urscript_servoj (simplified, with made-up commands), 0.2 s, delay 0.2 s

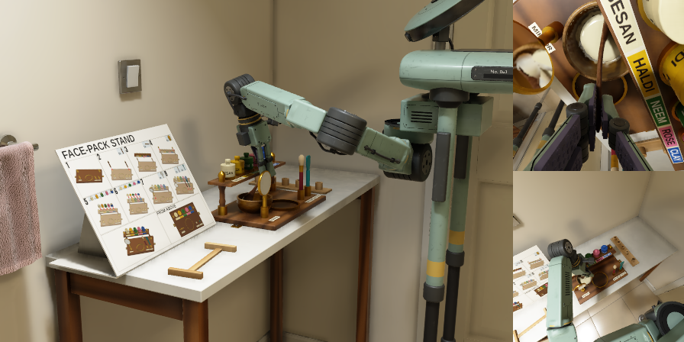R joints -83 109 75 104 51 104 90, 583 155 923, -20 -22 -95, 87 -50 -7, 4. Torso joints 544. Base. Camera -208 1742 1324, 45 -87 -22, -89 -46 0
servoj([-1.4530, 1.8939, 1.3047, 1.8227, 0.8860, 1.8119, 1.5746])
rq_move(247)
set_torso([0.544])
set_base([0.000, 0.000, 0.0000])

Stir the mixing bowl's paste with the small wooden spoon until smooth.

servoj([-1.4565, 1.7951, 1.2498, 1.8202, 0.8300, 1.7786, 1.7043])
rq_move(255)
set_base([0.000, 0.000, -0.0001])
